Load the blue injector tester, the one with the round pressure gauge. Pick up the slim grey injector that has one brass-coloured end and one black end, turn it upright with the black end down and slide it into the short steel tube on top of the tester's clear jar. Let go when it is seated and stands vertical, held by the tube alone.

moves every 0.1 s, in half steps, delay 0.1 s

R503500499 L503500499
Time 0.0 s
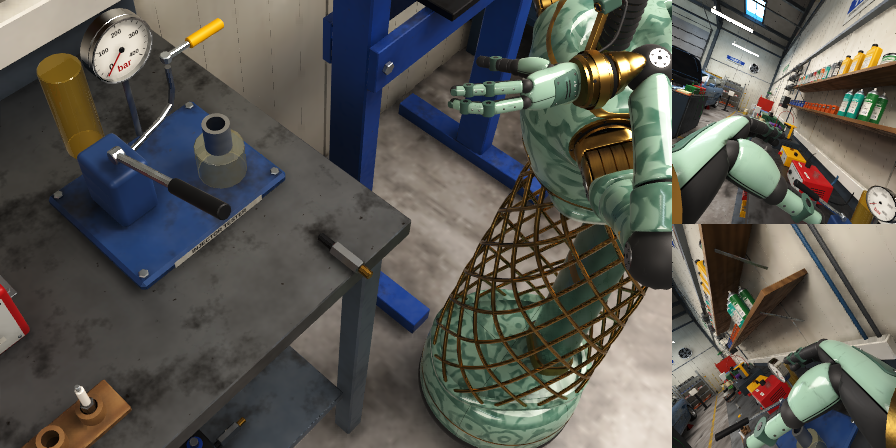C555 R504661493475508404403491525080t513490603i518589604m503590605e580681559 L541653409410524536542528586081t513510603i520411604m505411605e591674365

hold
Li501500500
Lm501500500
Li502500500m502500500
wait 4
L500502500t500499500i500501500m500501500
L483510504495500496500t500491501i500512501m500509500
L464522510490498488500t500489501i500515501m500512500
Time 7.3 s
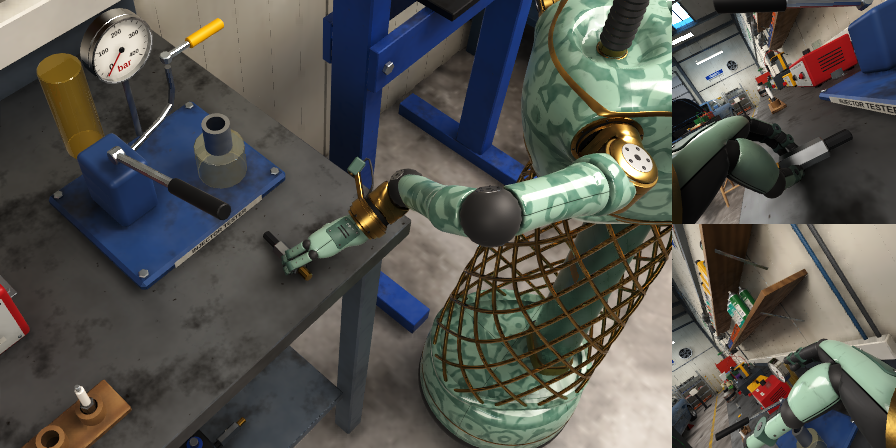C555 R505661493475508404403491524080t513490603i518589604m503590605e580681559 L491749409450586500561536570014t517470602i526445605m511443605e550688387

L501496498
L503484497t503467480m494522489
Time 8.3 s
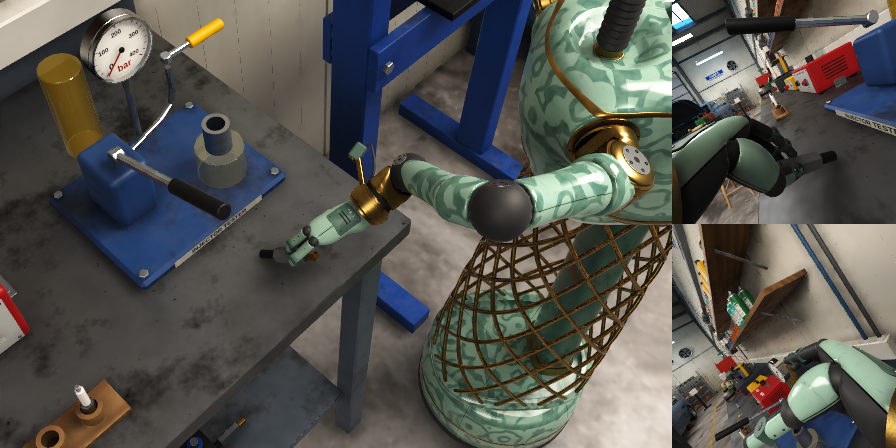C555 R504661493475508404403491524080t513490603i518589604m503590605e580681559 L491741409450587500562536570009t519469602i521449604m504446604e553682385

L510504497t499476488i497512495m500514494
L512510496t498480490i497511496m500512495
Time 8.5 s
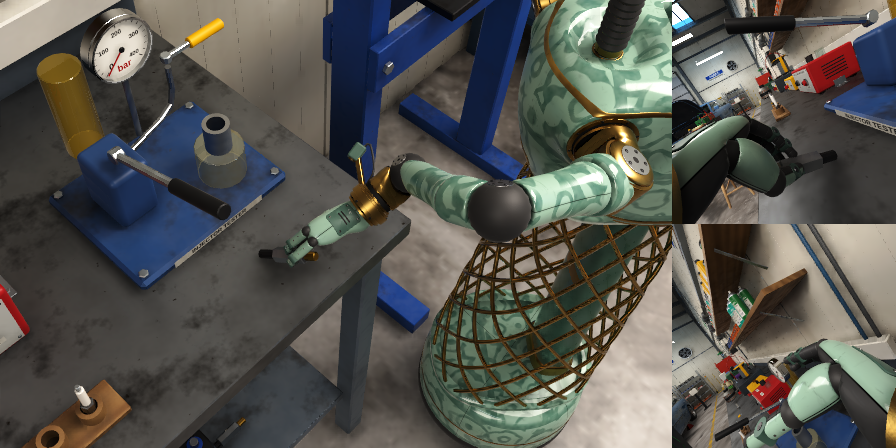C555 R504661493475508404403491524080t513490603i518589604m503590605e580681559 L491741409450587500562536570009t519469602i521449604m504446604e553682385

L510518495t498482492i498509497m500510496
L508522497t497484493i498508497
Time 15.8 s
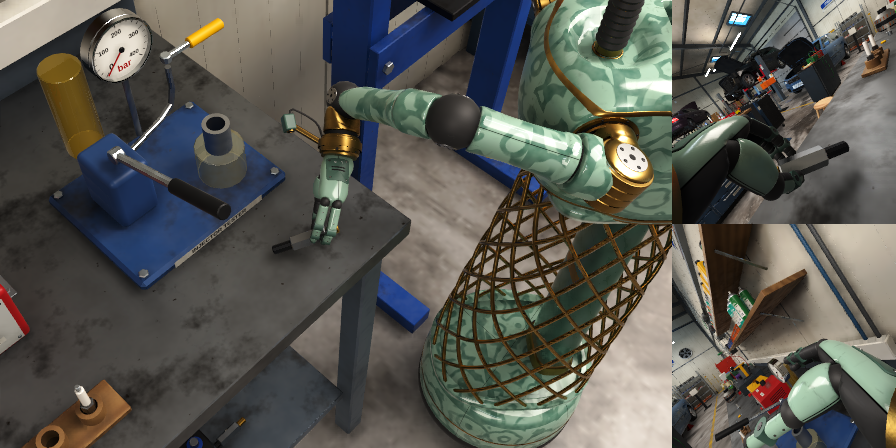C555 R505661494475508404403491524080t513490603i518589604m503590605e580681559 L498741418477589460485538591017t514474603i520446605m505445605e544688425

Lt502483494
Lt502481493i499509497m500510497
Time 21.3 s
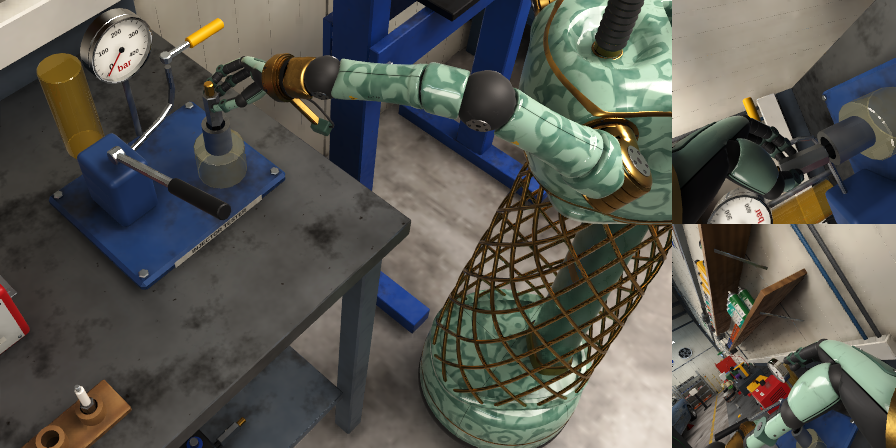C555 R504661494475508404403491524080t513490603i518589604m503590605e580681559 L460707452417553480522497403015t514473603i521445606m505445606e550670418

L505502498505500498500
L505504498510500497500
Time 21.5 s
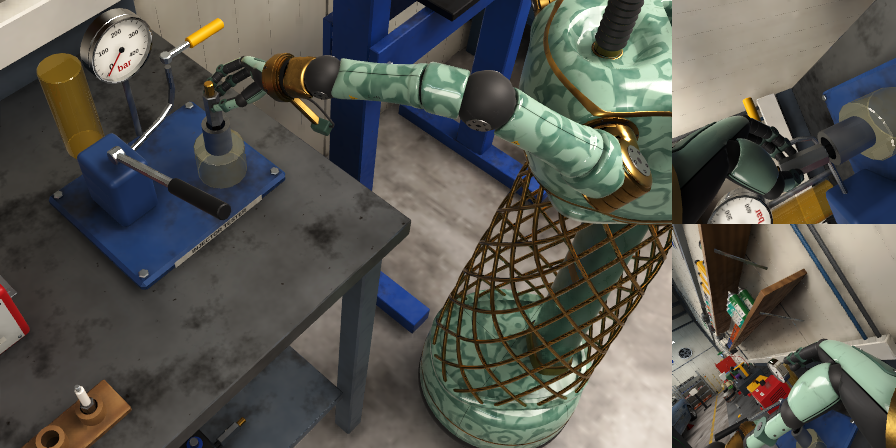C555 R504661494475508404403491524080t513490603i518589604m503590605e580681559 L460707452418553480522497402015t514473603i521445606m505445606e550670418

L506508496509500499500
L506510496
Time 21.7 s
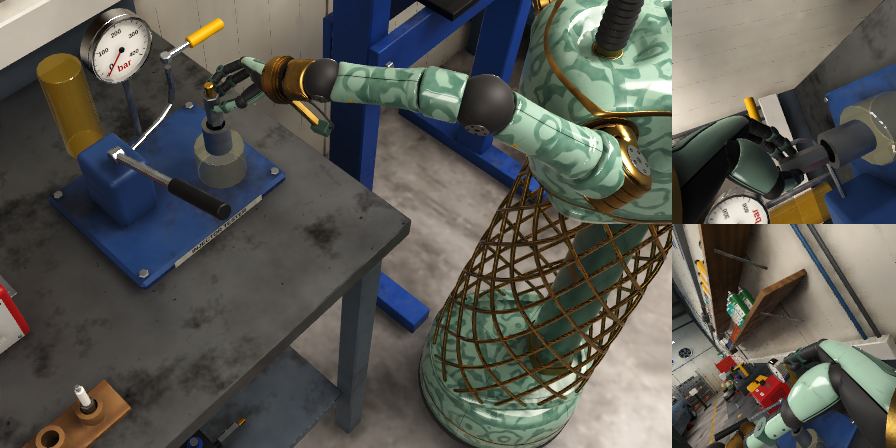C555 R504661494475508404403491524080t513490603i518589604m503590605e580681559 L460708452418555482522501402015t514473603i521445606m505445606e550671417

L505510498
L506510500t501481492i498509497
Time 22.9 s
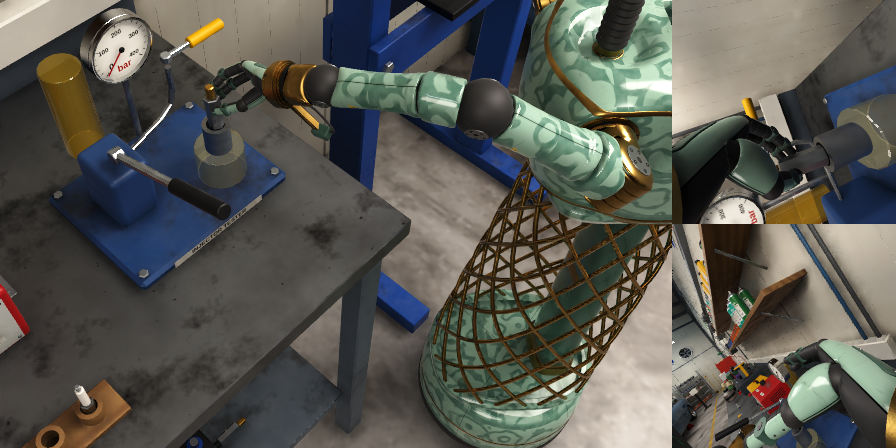C555 R504661494475508404403491524080t513490603i518589604m503590605e580681559 L460709452418555482522502402015t514472603i521445606m506444606e549672415

L504496501504500500500t504482493m499512495
hold
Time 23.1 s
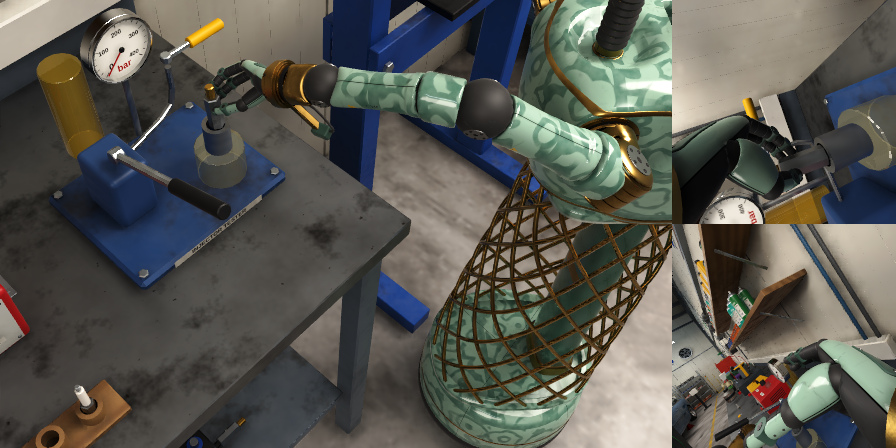C555 R504661494475508404403491524080t513490603i518589604m503590605e580681559 L460709453419555483522503403015t514472603i521445606m506444606e549672416

L505498498
hold
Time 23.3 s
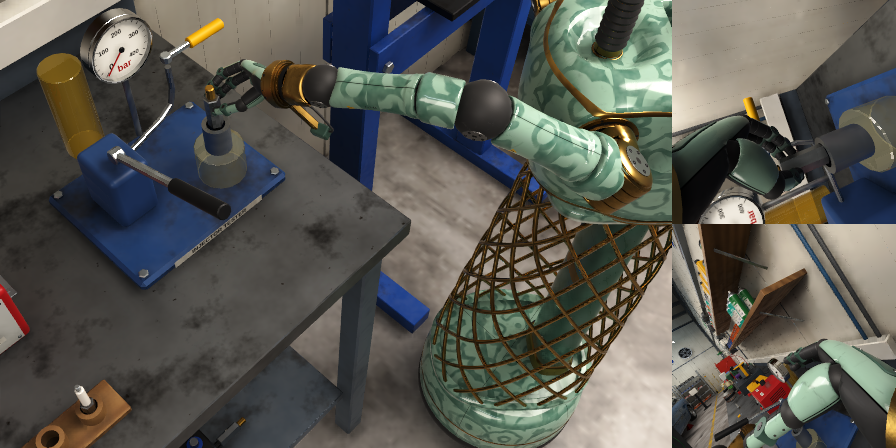C555 R504661493475508404403491524080t513490603i518589604m503590605e580681559 L460709453418555483522503403015t516472603i521445606m506445606e549672415

L507502498
L507506498
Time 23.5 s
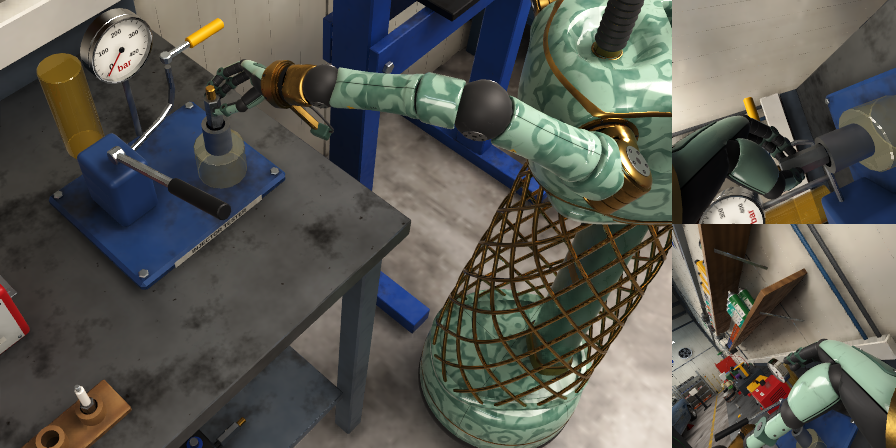C555 R504661494475508404403491524080t513490603i518589604m503590605e580681559 L460709453418555483522504403015t516473603i521445606m506445606e549672415

L505510498
L504512500
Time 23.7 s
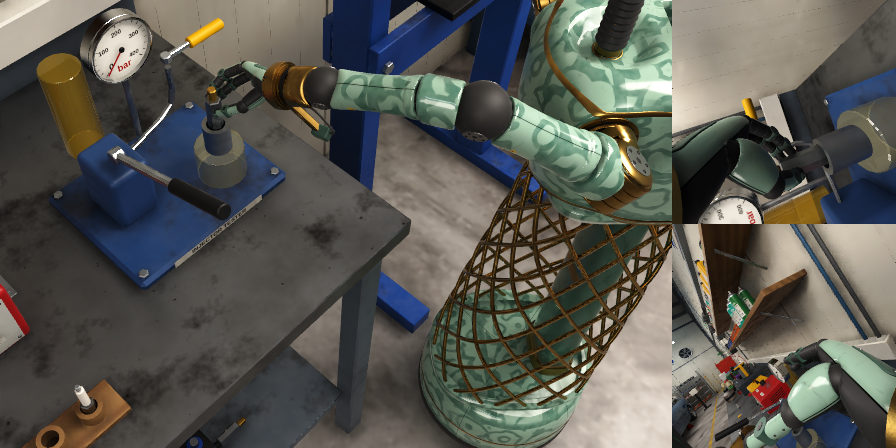C555 R504661494475508404403491524080t513490603i518589604m503590605e580681559 L460710453418555483522503403015t516473603i521445606m506445606e549672415

L504510500
L504510500
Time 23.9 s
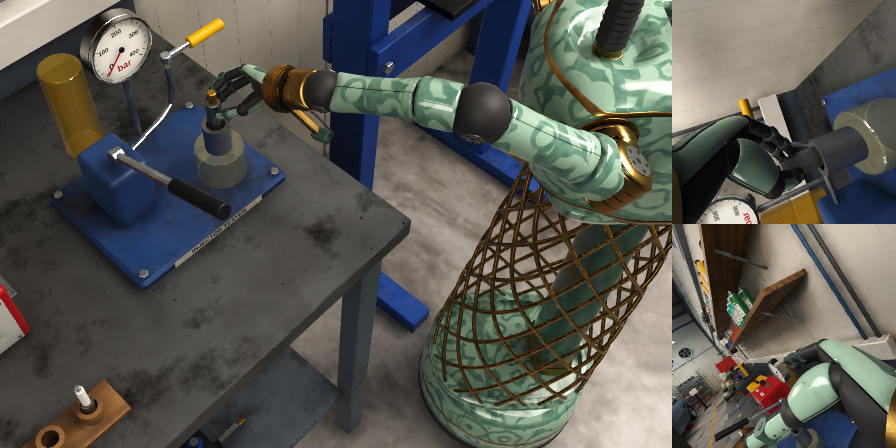C555 R504661493475508404403491524080t513490603i518589604m503590605e580681559 L460712453418555483522504403015t516473603i521445606m506445606e549673415

L505510498
L505510498
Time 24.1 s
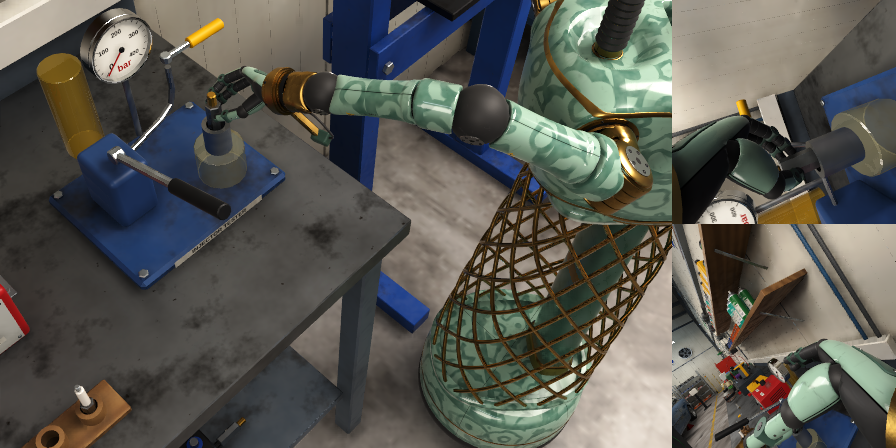C555 R504661493475508404403491524080t513490603i518589604m503590605e580681559 L460713453418555483522504403015t516473603i521445606m506445606e548673415

L504508500
L505508498
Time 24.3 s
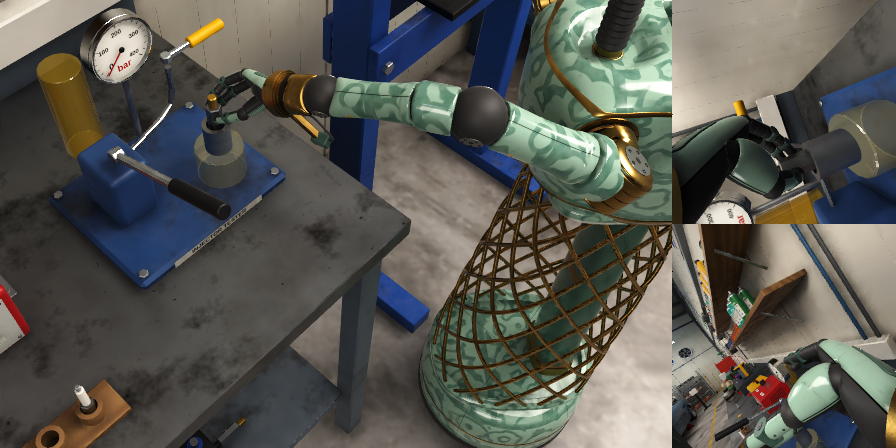C555 R504661494475508404403491524080t513490603i518589604m503590605e580681559 L460714453418555483522504403015t516473603i521445606m506445606e548674415

L505510498
L503500497500500500500
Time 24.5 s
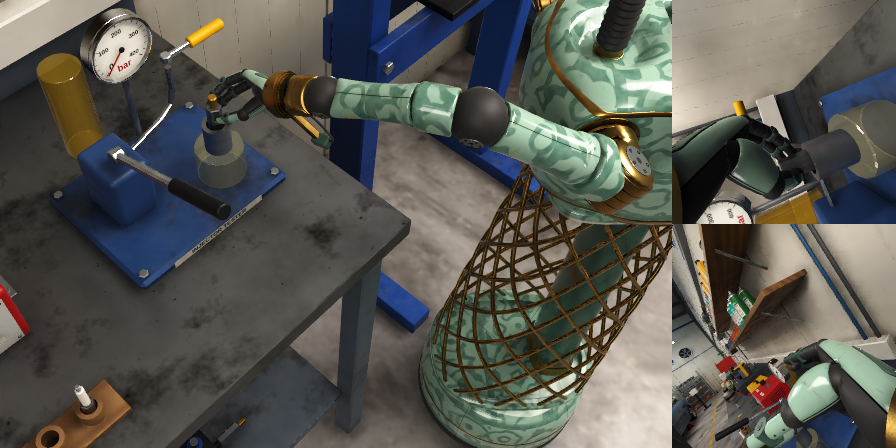C555 R505661494475508404403491524080t513490603i518589604m503590605e580681559 L460714453418555483522504403015t515473603i521445606m506445606e548674415

L503500499
hold
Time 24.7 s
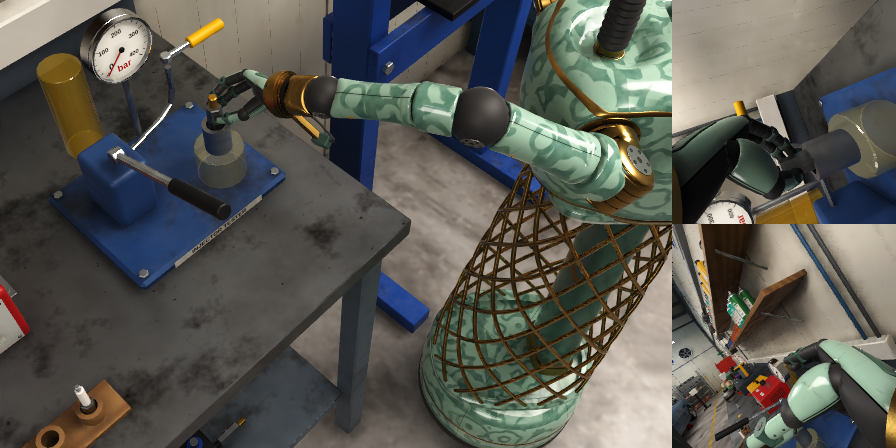C555 R504661494475508404403491524080t513490603i518589604m503590605e580681559 L460714453418555483522504403015t516473603i521445606m506445606e548674415

hold
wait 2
L505500498
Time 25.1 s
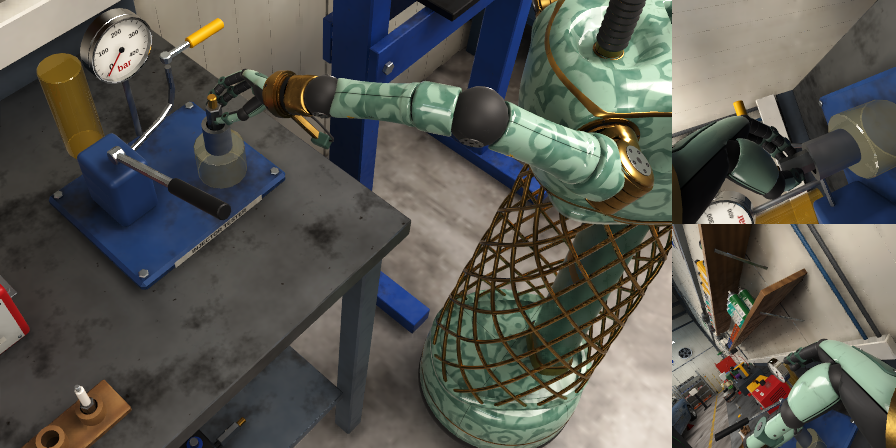C555 R504661493475508404403491524080t513490603i518589604m503590605e580681559 L460714453418555483522504403015t516473603i521445606m506445606e548674415

hold
hold
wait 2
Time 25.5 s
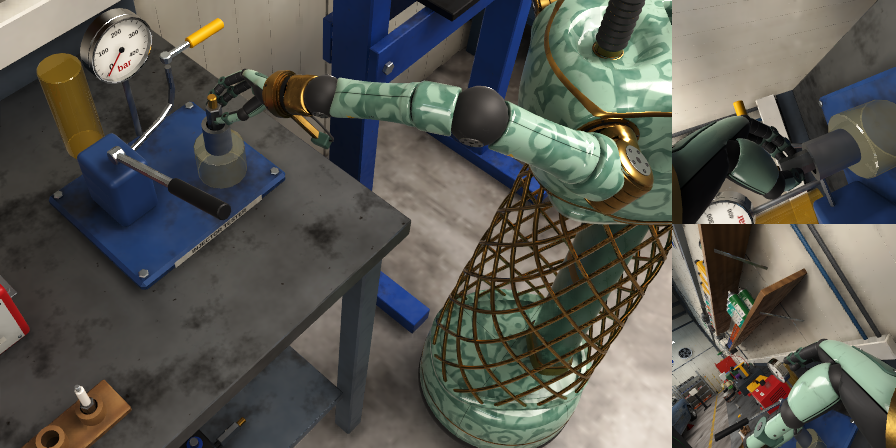C555 R504661494475508404403491524080t513490603i518589604m503590605e580681559 L460714453418555483522504403015t516473603i521445606m506445606e548674415

Lt501489496i499506498m499506498
Lt500499500i500501500m500501500
Lt500501500i500499500m500499500
Lt500502500i500497500m500497500
Lt500503500i500496500m500496500
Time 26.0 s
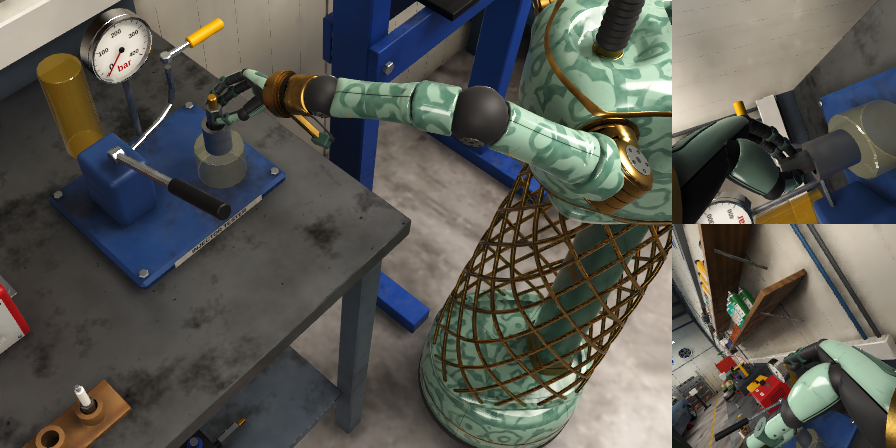C555 R504661494475508404403491524080t513490603i518589604m503590605e580681559 L460714453418555483522504403018t515475603i521444606m506444606e548674415

L505500498t500507501i500493500m500493500
Lt499511501i500492500m500492500
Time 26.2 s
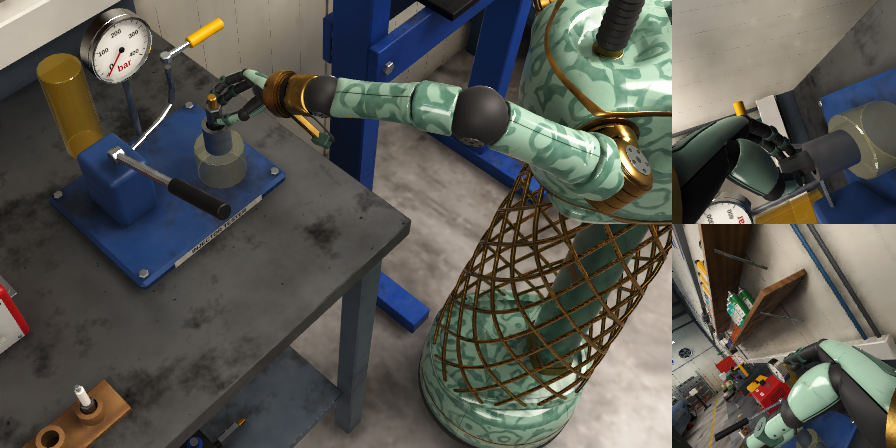C555 R504661494475508404403491524080t513490603i518589604m503590605e580681559 L460714453418555483522504403021t515476603i521442606m506442606e548674414

Lt498509501
L503500497m500497499
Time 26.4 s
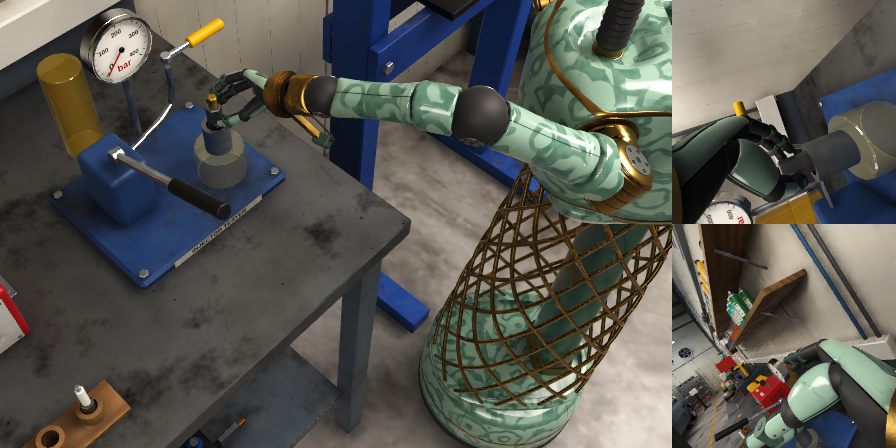C555 R504661494475508404403491524080t513490603i518589604m503590605e580681559 L460714453418555483522504403030t515481604i521438606m506438606e548674414

hold
Lt499501500i499500500
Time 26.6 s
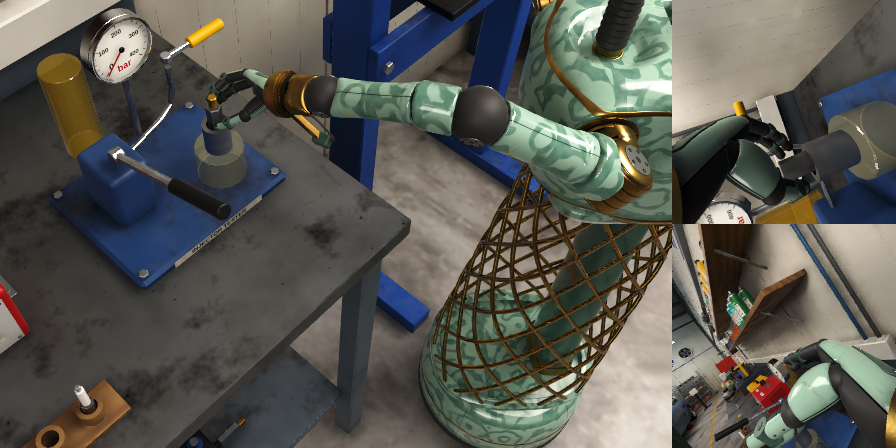C555 R504661494475508404403491524080t513490603i518589604m503590605e580681559 L460714453418555483522504403038t514485604i521435606m506435606e548674414

Lt499501500
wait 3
L507498498
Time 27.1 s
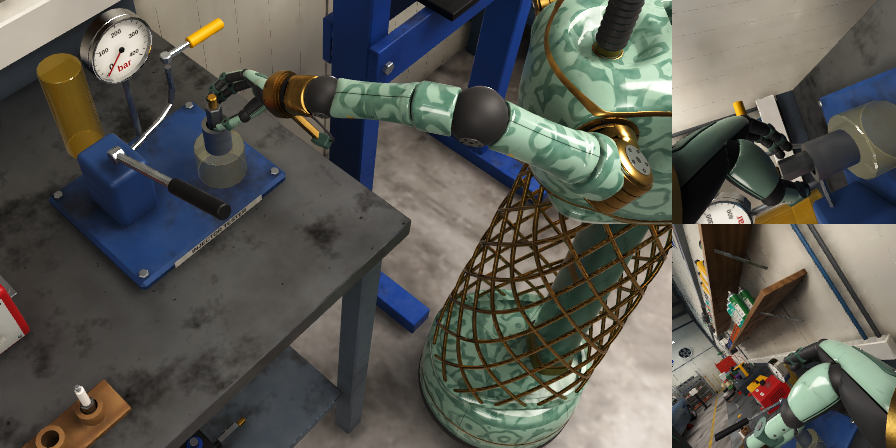C555 R504661494475508404403491524080t513490603i518589604m503590605e580681559 L460714453418555483522504403039t513487605i520434606m506435605e548674414

hold
hold
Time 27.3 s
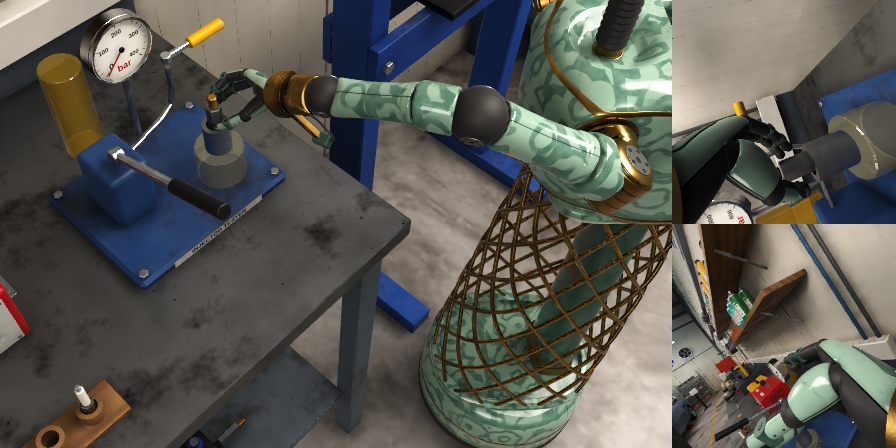C555 R504661494475508404403491524080t513490603i518589604m503590605e580681559 L461714453418555483522504403040t513487605i520434606m506435605e548674414

L509500499
L519498501
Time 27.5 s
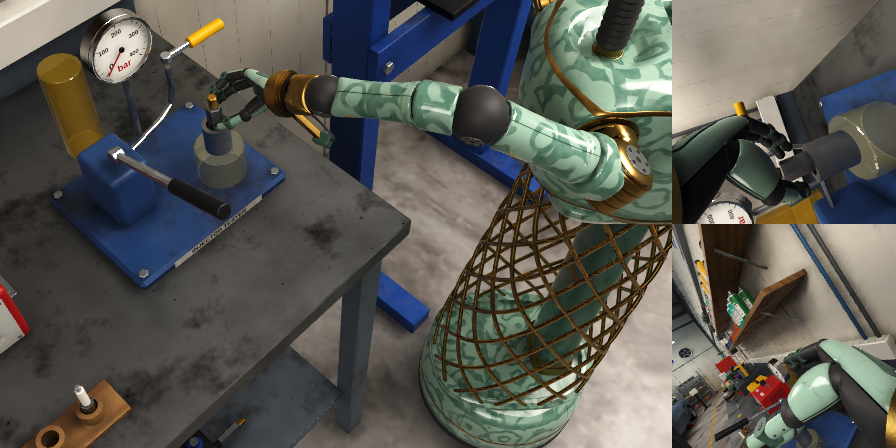C555 R504661494475508404403491524080t513490603i518589604m503590605e580681559 L461714453418555483522504403040t513487605i520434606m506435605e548674414

L531492503
L543486506
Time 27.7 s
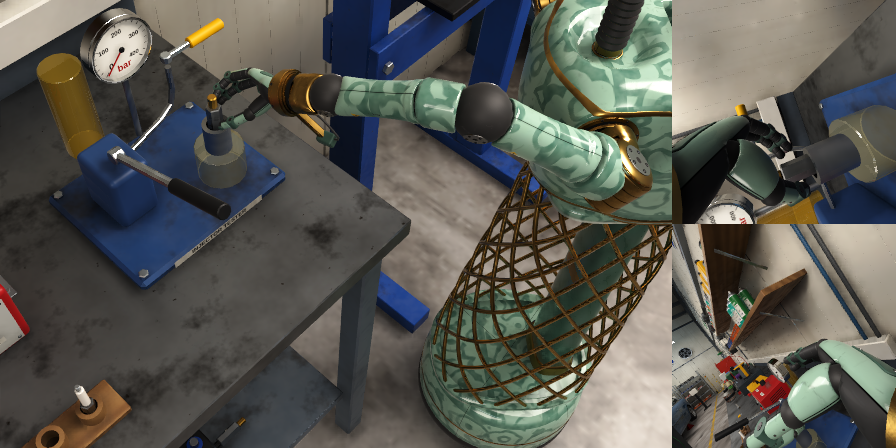C555 R504661494475508404403491524080t513490603i518589604m503590605e580681559 L463714453418555483522504403040t513487605i520434606m506435605e549672414

L553480507
L561472508
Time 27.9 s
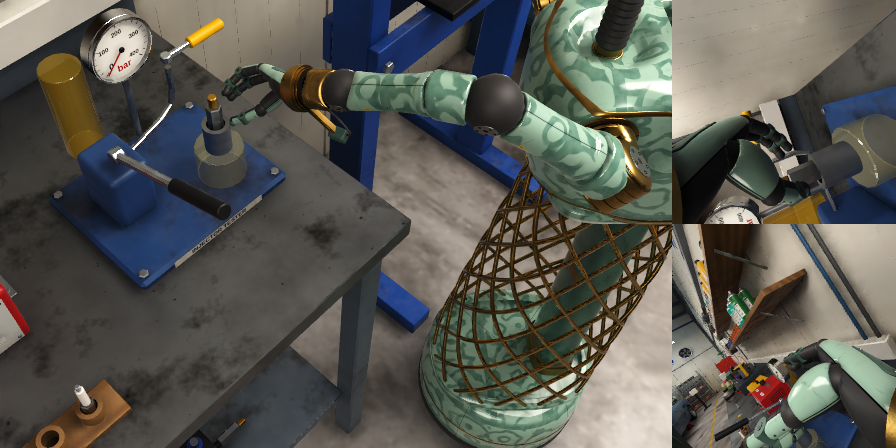C555 R504661494475508404403491524080t513490603i518589604m503590605e580681559 L468712454418555483522504403040t513487605i520434606m506435605e552668414

L563466509
L559464508
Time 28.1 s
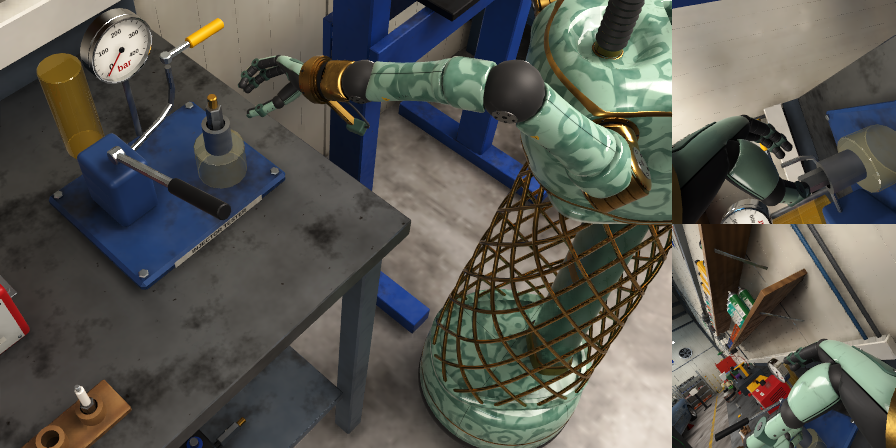C555 R504661494475508404403491524080t513490603i518589604m503590605e580681559 L474708456418555483522504403040t513487605i520434606m506435605e556663414

L549466506
L538470506
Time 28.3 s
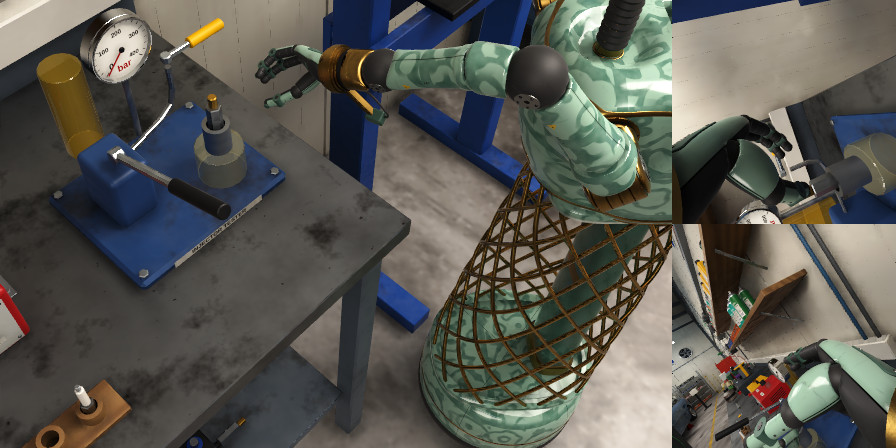C555 R505661494475508404403491524080t513490603i518589604m503590605e580681559 L480704457418555483522504403040t513487605i520434606m506435605e562658415

L525478503
L511490498
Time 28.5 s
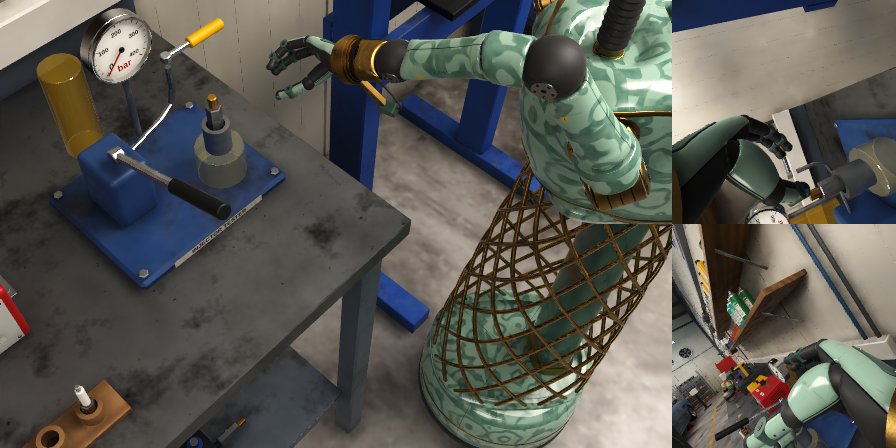C555 R505661494475508404403491524080t513490603i518589604m503590605e580681559 L484701458418555483522504403040t513487605i520434606m506435605e566654415

hold
hold
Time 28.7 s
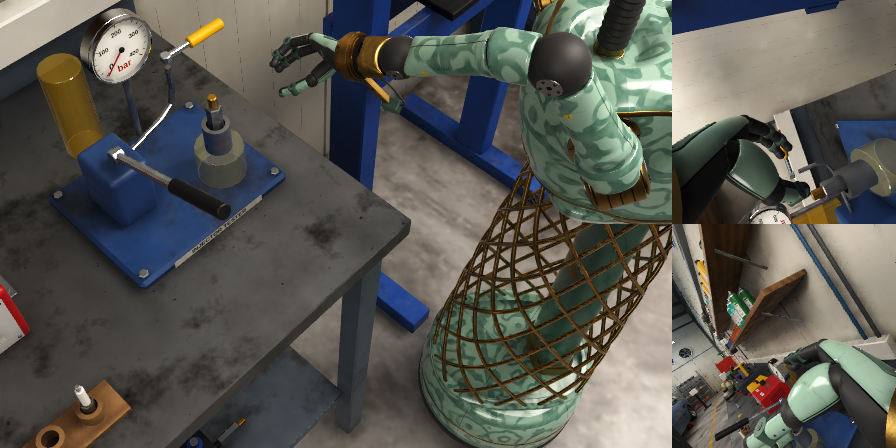C555 R504661494475508404403491524080t513490603i518589604m503590605e580681559 L484701457418555483522504403040t513487605i520434606m506435605e567654415

L503500499
hold
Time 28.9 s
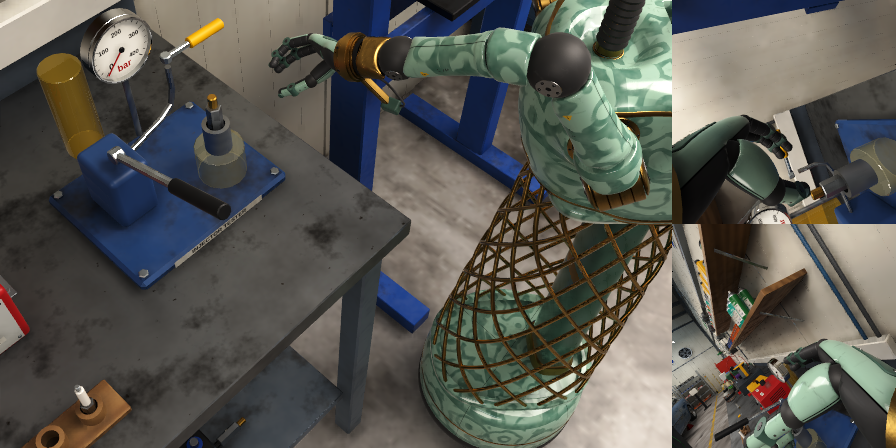C555 R504661493475508404403491524080t513490603i518589604m503590605e580681559 L484701457418555483522504403040t513487605i520434606m506435605e567654415

hold
hold
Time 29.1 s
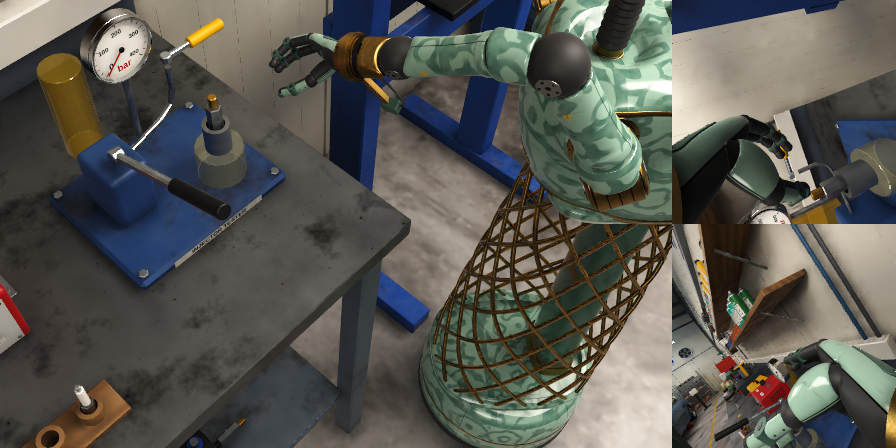C555 R504661494475508404403491524080t513490603i518589604m503590605e580681559 L484701458418555483522504403040t513487605i520434606m506435605e567654416

hold
hold
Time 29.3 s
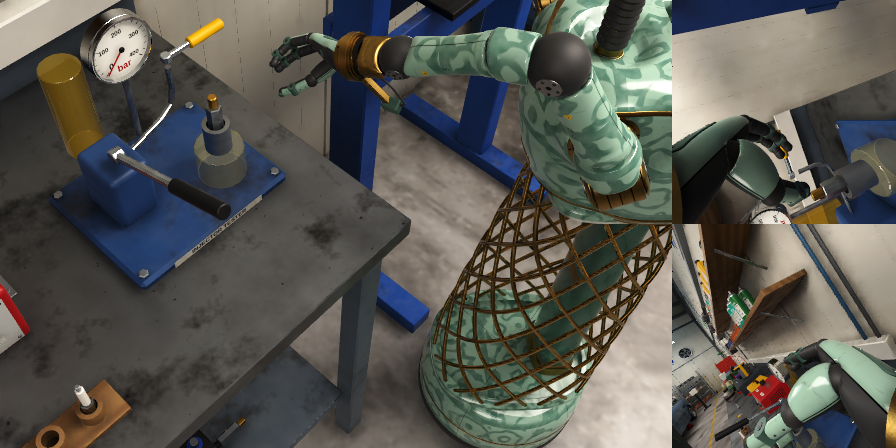C555 R504661494475508404403491524080t513490603i518589604m503590605e580681559 L484701458418555483522504403040t513487605i520434606m506435605e567654416

hold
hold
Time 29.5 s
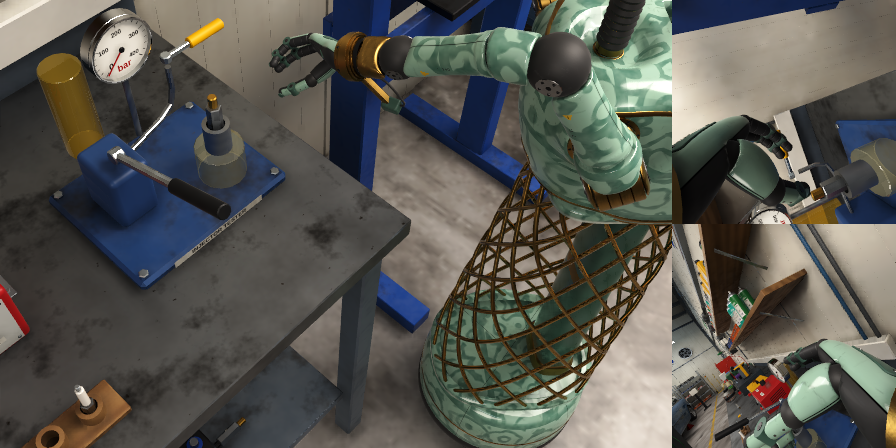C555 R504661494475508404403491524080t513490603i518589604m503590605e580681559 L484701458418555483522504403040t513487605i520434606m506435605e567654416

hold
hold
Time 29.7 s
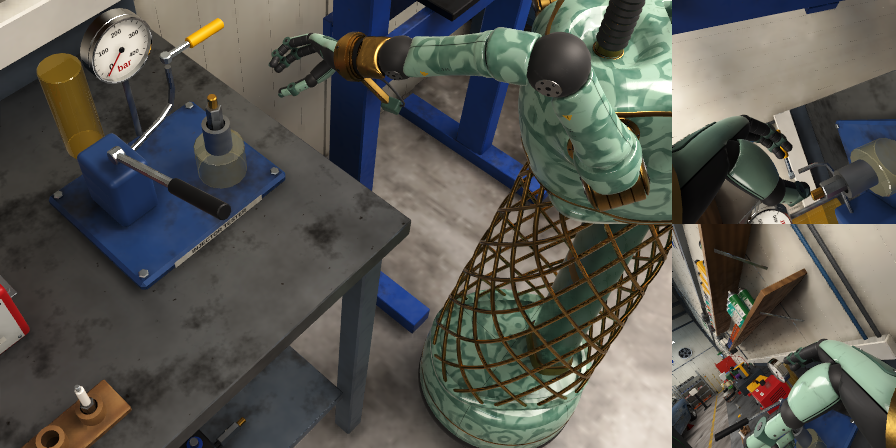C555 R504661494475508404403491524080t513490603i518589604m503590605e580681559 L484701458418555483522504403040t513487605i520434606m506435605e567654415

done
